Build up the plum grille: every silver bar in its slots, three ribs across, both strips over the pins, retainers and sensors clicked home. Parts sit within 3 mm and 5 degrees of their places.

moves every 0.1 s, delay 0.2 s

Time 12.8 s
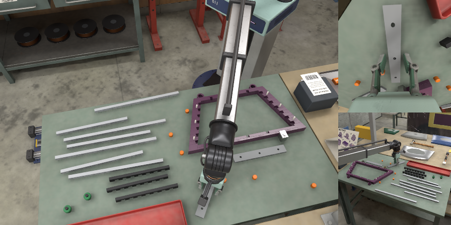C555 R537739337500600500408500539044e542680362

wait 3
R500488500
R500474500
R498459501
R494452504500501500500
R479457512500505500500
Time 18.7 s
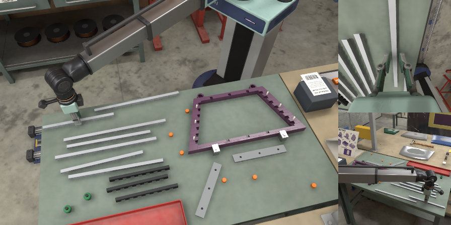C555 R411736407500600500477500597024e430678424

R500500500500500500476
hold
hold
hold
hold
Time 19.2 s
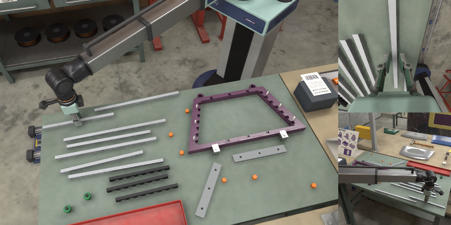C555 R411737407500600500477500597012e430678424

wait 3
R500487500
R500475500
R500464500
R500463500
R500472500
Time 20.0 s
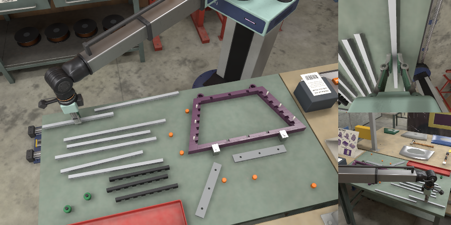C555 R411733407500600500477500597011e430673424

hold
hold
hold
hold
R511494502
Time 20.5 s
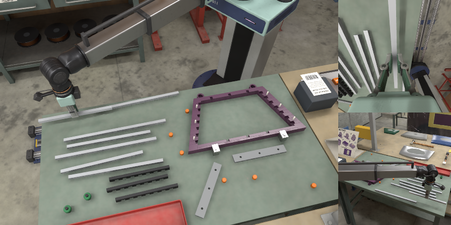C555 R411725407500600500477500597011e430667424

R524490504
R542486507
R557484509
R567487511
R572490512
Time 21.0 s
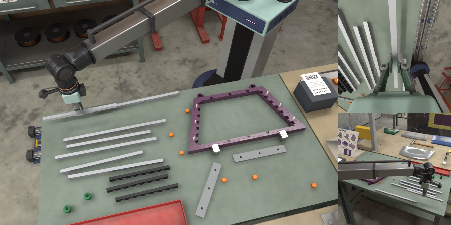C555 R421721409500600500477500597011e440664426

R574494513
R574496513500501499500
R574498513
R574498512
R574499512
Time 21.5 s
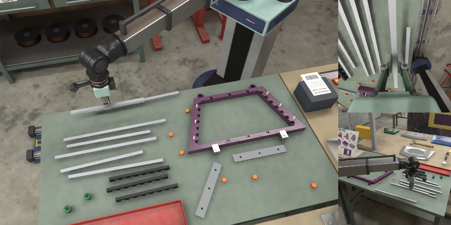C555 R449718413500600500477500597011e466662432

R574499512
R574500513
R574500513
R575500512
R575500512
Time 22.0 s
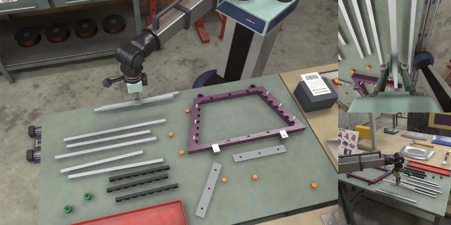C555 R474718417500600500478500597011e487661436

R574500512
R574500513
R574500513
R574500513
R574500513
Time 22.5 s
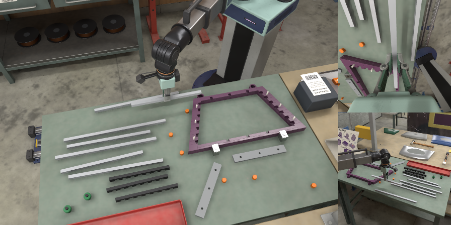C555 R505718422500600500478500597011e518662444

R574500513
R574500513
R574500512
R574500512
R574501512
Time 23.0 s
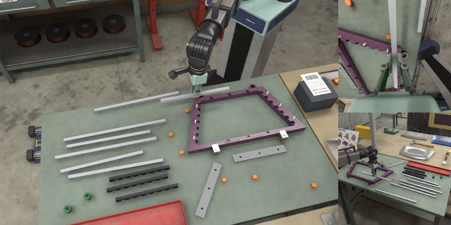C555 R531718427500600500478500597011e538662449

R572505512
R567510512
R555516510
R542518508
R526515505
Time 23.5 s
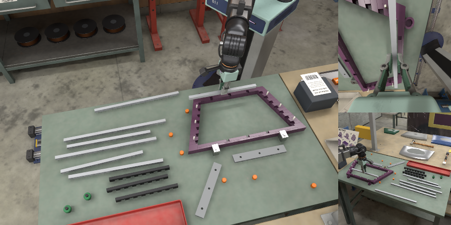C555 R558720431500600500478500597011e562663455

hold
hold
hold
hold
R500505500
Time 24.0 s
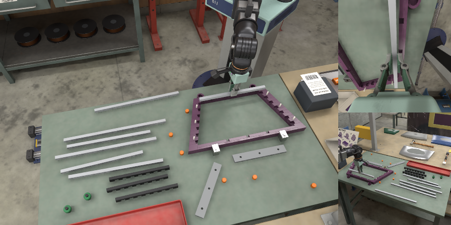C555 R567724433500600500478500597011e570667457

R500511500
R500516499
R500519499
R500518499
R500517500
hold
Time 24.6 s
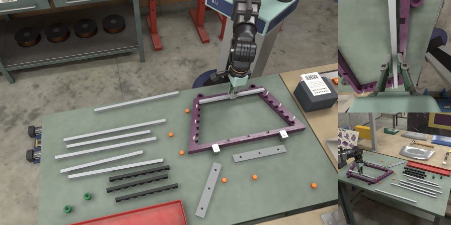C555 R567729432500600500478500597011e570670457

R500506500500500500500
hold
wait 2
R500501500500500500515
R500501500500500500505
hold
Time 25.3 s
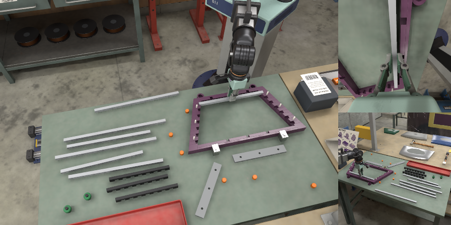C555 R567733432500600500478500598011e571673457

R500501501
hold
hold
hold
hold
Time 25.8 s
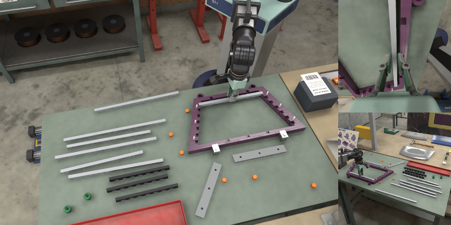C555 R566732432500600500478500598016e571673457

R500489500
R498478499
R490468494
R478466488500500500508
R463474479
R449483472
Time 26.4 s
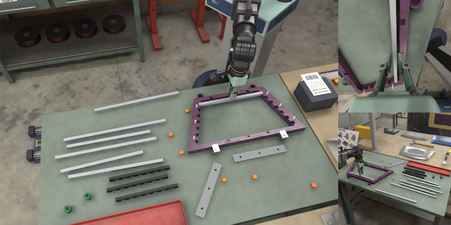C555 R564725431500600500478500598016e569667456

R441492467
R437496464
R435499463
R435500463499499501500
R434500463
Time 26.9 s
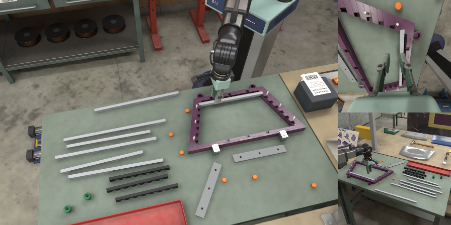C555 R546721421500600500478500598024e555664446

R435500464
R435500464
R435500464500499500500
R434500464
R435500463
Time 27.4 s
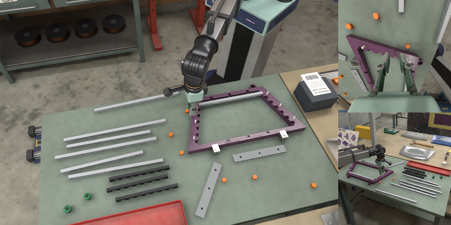C555 R519721406500600500477500597024e529664429

R435500463
R435500463
R435500464
R434500464500499501500
R435500464
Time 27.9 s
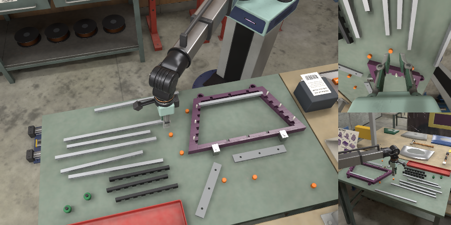C555 R496721393500600500476500597024e510664417

R435500463
R435500463
R435500464
R435501464
R436503464500499500500
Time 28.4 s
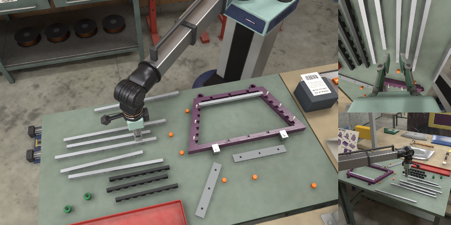C555 R469721378500600500475500597024e483664399

R438508465
R443514468
R454520475
R467523482
R481518489
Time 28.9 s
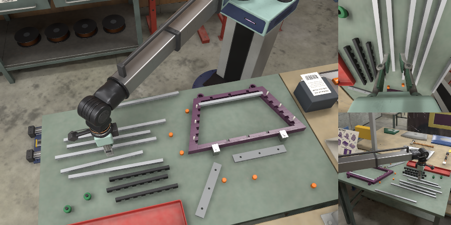C555 R446724365500600500474500597024e461667385

hold
hold
hold
hold
R500507500
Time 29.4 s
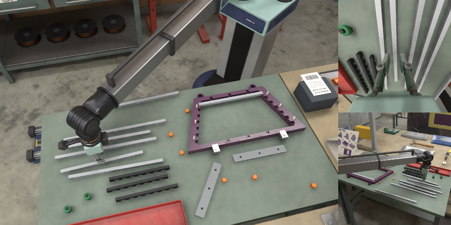C555 R441728363500600500474500597024e456671383

R500513500
R499519500
R499522500
R499521500
R499520500
R500514500
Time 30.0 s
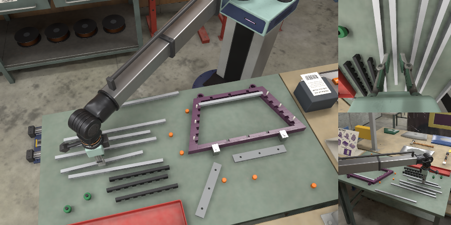C555 R441733363500600500474500597024e456675383

R500508500
R500503500
hold
R500500500500500500476
R500500500
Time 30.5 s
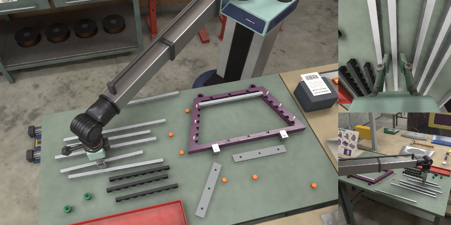C555 R441738363500600500474500597024e456679383

hold
hold
hold
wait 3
R500487500
R500474500
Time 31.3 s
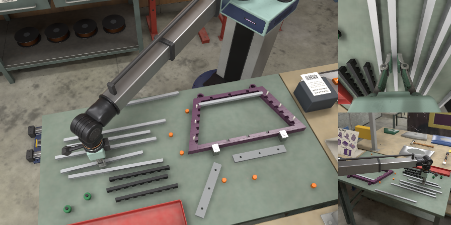C555 R441738363500600500474500597011e456680383

R500464500
R500463500
R500473500
R500483500
hold
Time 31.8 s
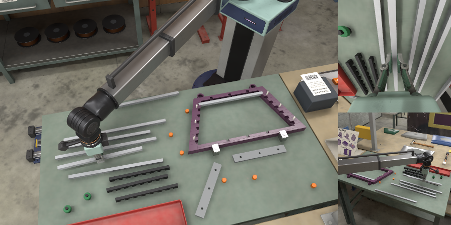C555 R441728362500600500474500597011e456670383

hold
hold
hold
R510496505
R521491510
R537486519
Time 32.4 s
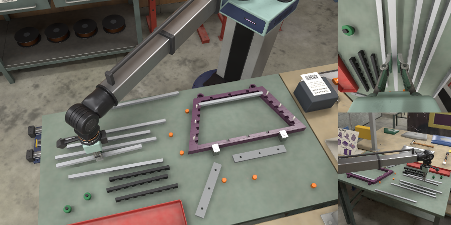C555 R441726363500600500474500597011e456668383

R550484525
R559486529
R563490532500501500500
R564493533
R565496533
